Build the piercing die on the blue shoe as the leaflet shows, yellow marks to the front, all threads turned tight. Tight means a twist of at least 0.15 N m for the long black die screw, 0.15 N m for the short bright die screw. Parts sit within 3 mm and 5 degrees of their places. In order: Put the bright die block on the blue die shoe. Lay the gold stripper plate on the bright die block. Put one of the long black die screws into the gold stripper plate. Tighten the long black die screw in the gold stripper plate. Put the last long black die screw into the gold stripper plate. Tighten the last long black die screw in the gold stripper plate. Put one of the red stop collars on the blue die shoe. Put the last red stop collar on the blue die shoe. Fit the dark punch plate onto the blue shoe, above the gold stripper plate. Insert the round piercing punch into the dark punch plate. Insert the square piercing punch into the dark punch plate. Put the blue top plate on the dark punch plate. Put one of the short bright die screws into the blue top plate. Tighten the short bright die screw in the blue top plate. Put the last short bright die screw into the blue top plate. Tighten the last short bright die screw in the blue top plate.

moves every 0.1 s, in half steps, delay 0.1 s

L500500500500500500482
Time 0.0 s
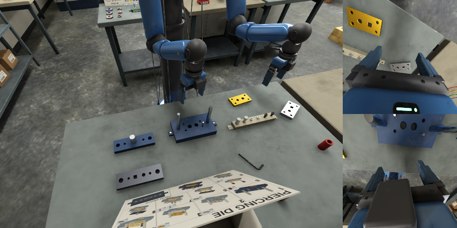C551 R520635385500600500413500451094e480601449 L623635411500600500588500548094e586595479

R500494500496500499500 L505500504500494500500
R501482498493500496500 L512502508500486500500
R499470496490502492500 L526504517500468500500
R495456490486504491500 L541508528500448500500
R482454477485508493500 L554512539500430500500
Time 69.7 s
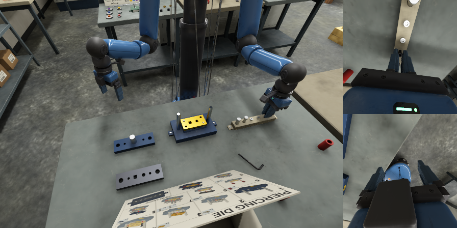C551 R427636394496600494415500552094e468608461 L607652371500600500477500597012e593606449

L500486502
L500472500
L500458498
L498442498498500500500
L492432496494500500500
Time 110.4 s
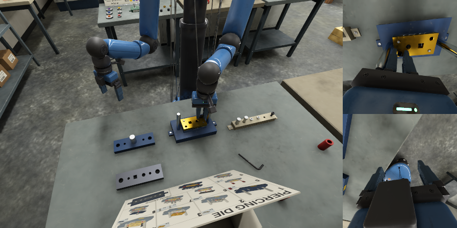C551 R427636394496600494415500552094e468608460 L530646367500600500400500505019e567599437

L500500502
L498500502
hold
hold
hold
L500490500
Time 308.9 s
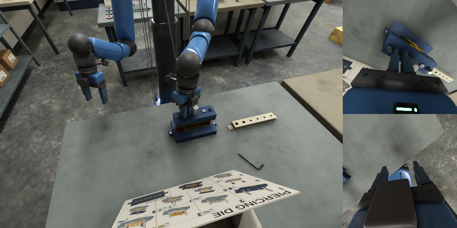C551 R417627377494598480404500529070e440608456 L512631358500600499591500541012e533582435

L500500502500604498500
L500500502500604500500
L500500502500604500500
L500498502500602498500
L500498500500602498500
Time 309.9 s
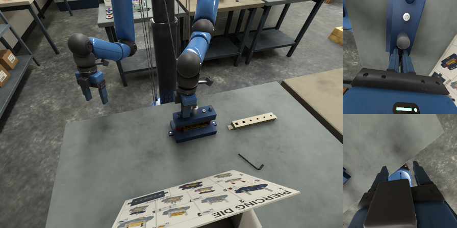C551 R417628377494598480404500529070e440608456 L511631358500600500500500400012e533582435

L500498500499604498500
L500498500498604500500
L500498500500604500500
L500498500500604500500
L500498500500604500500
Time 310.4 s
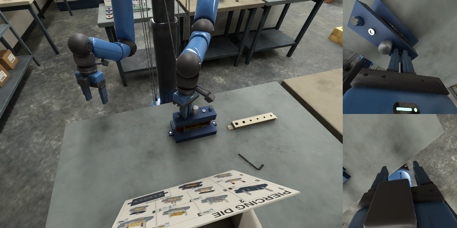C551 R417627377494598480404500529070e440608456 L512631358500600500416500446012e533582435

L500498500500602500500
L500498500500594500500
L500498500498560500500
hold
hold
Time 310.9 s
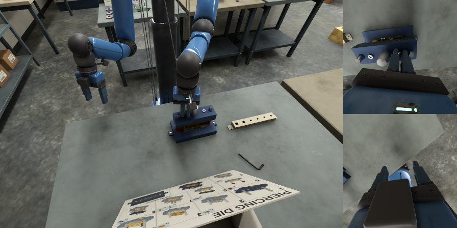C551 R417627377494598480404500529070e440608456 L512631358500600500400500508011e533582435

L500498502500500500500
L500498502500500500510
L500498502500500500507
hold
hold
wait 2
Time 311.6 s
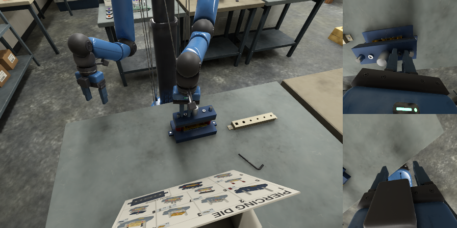C551 R417627377494598480404500529070e440608456 L511631358500600499400500508018e533582435

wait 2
L500498500500496500500
L502492500500480500500
L504488501500460500500
L504492501500428500500
L504496501501398502500
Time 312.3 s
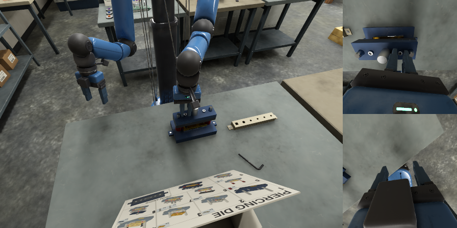C551 R417627377494598480404500529070e440608456 L512630358500600499400500492018e533582435

L502498500500386502500
L502500500500384500500
L500500502500384500500
L500498500500384500500
L500500500500384502500
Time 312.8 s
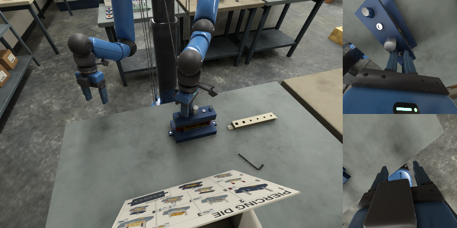C551 R417627377494598480404500529070e440608456 L512630359500600500467500405018e533582435

L500500500500384502500
L500500502501384502500
L500500500502386500500
L500500500500386500500
L500498500500384500500
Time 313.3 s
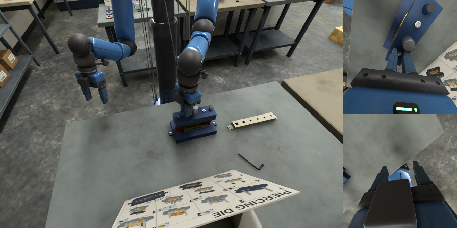C551 R417627377494598480404500529070e440608456 L512630358500600500570500429018e533582435

L500498502500384502500
L500498500500384502500
L500500500500384500500
L500500500500384500500
L500500500500384502500
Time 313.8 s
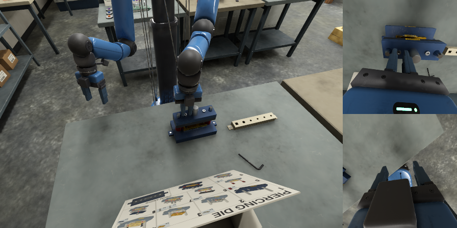C551 R417627377494598480404500529070e440608456 L512630359500600500595500531018e533582435

L500500500500384502500
L500500502500386500500
L500498502500386500500
L498498500500384502500
L496500499500388502500
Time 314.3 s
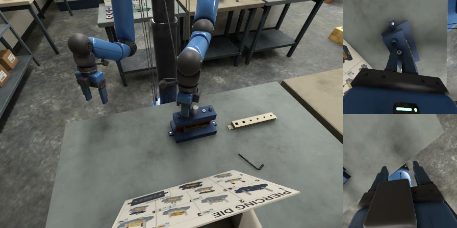C551 R417627377494598480404500529070e440608456 L512630359500600500515500599018e533582435

L496508499500414500500
L498512500500444500500
L500508500500472500500
hold
L500500500
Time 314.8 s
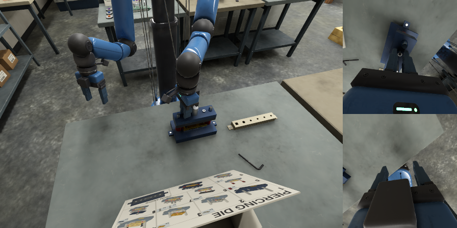C551 R417627377494598480404500529070e440608456 L512632358500600500457500590018e533582435

hold
L500500502500500500482
hold
hold
L500498500
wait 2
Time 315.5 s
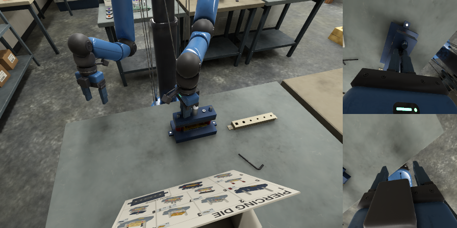C551 R417627377494598480404500529070e440608456 L512632358500600500458500591011e533582435

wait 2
L500498500500502500500
L500498500500516500500
L500498500500534500500
L500498500500562500500
L500498500500588500500
L500498500500600500500
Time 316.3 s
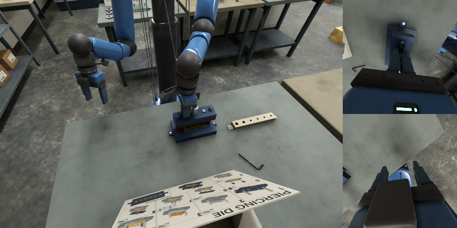C551 R417627377494598480404500529070e440608456 L512632358500600500493500600011e533582435

L500498500500602500500
L500498500500602500500
L500498500500602500500
L500498500500602500500
L500498500499602498500
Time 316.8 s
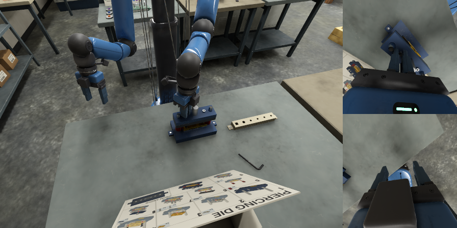C551 R417627377494598480404500529070e440608456 L512632358500600500579500561011e533582435

L500498500499602498500
L500498502500602500500
L500498500500602500500
L500498500500602498500
L500498500500602498500
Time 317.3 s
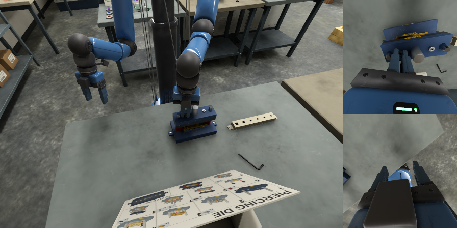C551 R417627377494598480404500529070e440608456 L512632358500600500595500469011e533582435

L500498500500602500500
L500498500500602500500
L500498500498602500500
L500498500498602500500
L500498500500602498500
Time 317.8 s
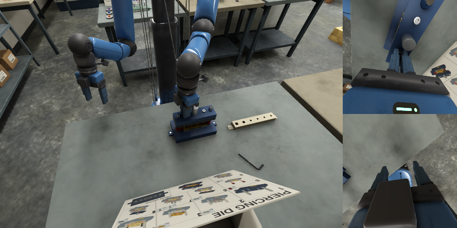C551 R417627377494598480404500529070e440608456 L511632358500600500527500404011e533582435

L500498500500602498500
L500498500498602500500
L500498500498602500500
L500498500500602500500
L500498500500602500500
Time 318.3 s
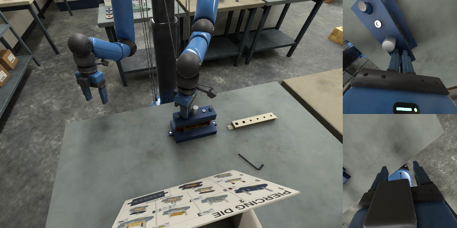C551 R417628377494598480404500529070e440608456 L511632358500600500443500418011e533582435

L500498500500602500500
L500498500498602500500
L500496500498594500500
L500496500500558500500
L500496500500520500500
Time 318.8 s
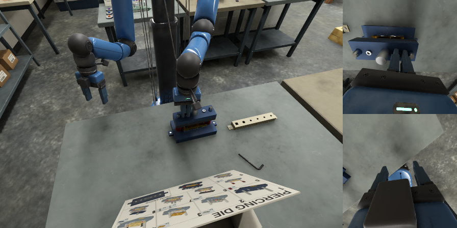C551 R417628377494598480404500529070e440608456 L512632358500600500400500500011e533582435

hold
hold
hold
L500496500500500500510
L500496500500500500507
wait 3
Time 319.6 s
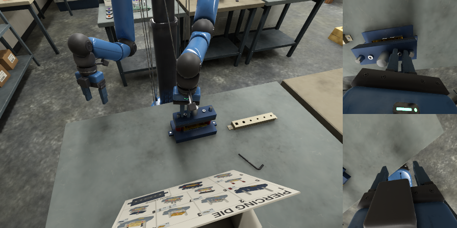C551 R417627377494598480404500529070e440608456 L512632358500600500400500509020e533582435

hold
hold
L500502502
L500500502500496500500
L501494502500480500500
L504488501500458500500
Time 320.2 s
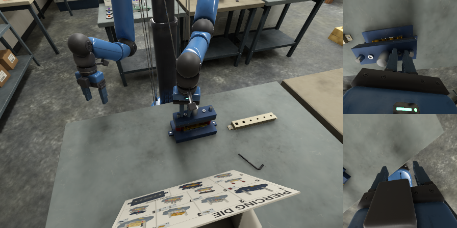C551 R417628377494598480404500529070e440608456 L511631358500600500400500505018e533582435

L504490501500426500500
L504496501500398500500
L504500501500388500500
L502500500500386502500
L500500500500384502500
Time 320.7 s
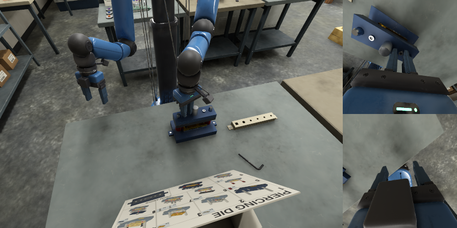C551 R417627377494598480404500529070e440608456 L512630359500600500430500429018e534582435

L500500502500384500500
L500498502500384500500
L500498500500384502500
L500500500501384502500
L500500500502384500500
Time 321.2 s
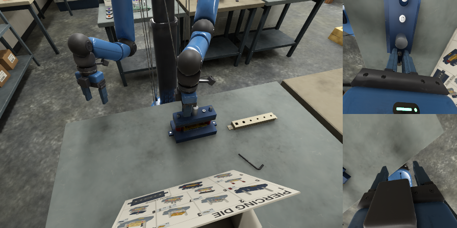C551 R417627377494598480404500529070e440608456 L512630359500600499533499406018e534582435

L500500500500384500500
L500498500500386500500
L500498502500386502500
L500498500500384502500
L500500500500384500500
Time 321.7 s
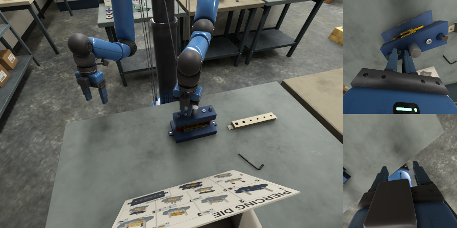C551 R417627377494598480404500529070e440608456 L512630359500600500597500476018e534582435

L500500500500384500500
L500500502500384502500
L500500500500384502500
L500500500500384502500
L500498500500386500500
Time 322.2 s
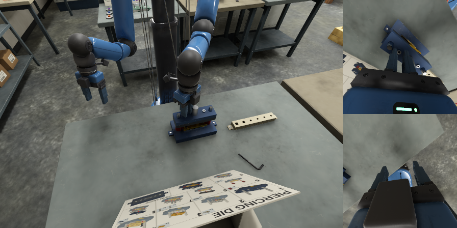C551 R417627377494598480404500529070e440608456 L512630358500600500555500583018e534582435

L498498501500386500500
L496500499500390502500
L496508499500414502500
L498512500500444500500
L498510501500472500500
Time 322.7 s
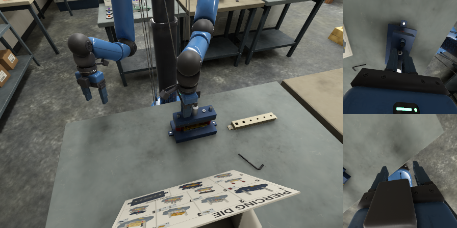C551 R417627377494598480404500529070e440608456 L512631358500600500465500594018e533582435

L500502500
hold
L500498500500500500500
hold
L500500500500500500482
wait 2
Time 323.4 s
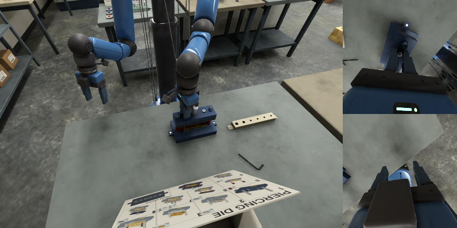C551 R417627377494598480404500529070e440608456 L511632358500600500458500591018e533582435

hold
hold
hold
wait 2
L500500500500502500500
L500500500500516500500
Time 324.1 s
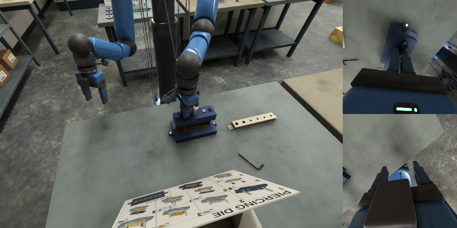C551 R417627377494598480404500529070e440608456 L511632358500600500458500591011e533582435

L500500500500534500500
L500500500500562500500
L500500500500588500500
L500500500500600498500
L500500500500602498500
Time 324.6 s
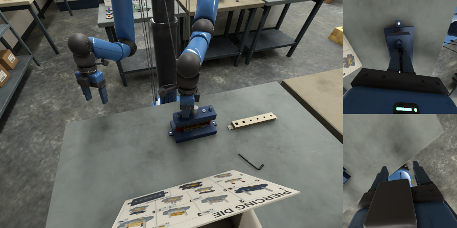C551 R417627377494598480404500529070e440608456 L511632358500600500522500598011e533582435

L500500500500602500500
L500498500500602500500
L500498500500602500500
L500498500500602500500
L500498500498602500500
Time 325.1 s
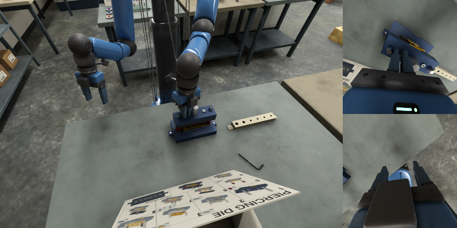C551 R417627377494598480404500529070e440608456 L511632358500600500593500536011e533582435

L500498500498602500500
L500498500500602498500
L500498500500602498500
L500498500500602500500
L500498500500602500500
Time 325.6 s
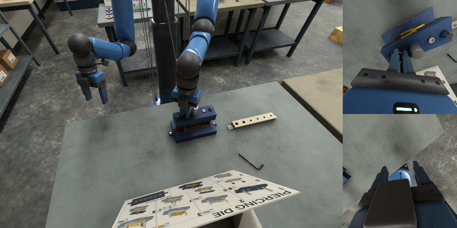C551 R417627377494598480404500529070e440608456 L512632358500600500582500442011e533582435

L500498500498602500500
L500498500498602500500
L500498500500602498500
L500498500500602498500
L500498500498602500500
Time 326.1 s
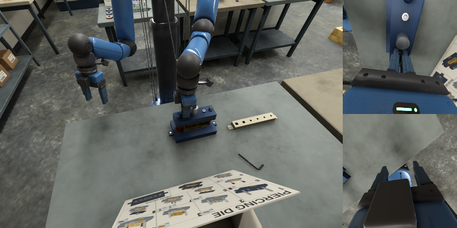C551 R417627377494598480404500529070e440608456 L512632358500600500497500400011e533582435

L500498500498602500500
L500498500500602500500
L500498500500602500500
L500498500498602500500
L500498500498602500500
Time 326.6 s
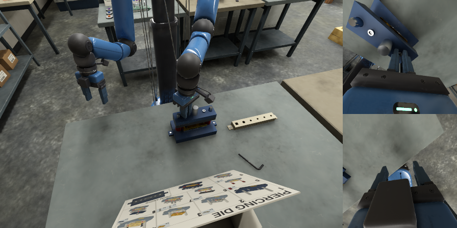C551 R417627377494598480404500529070e440608456 L512632358500600500421500438011e533582435

L500498500500602498500
L500498500500594498500
L500498500500558500500
hold
hold
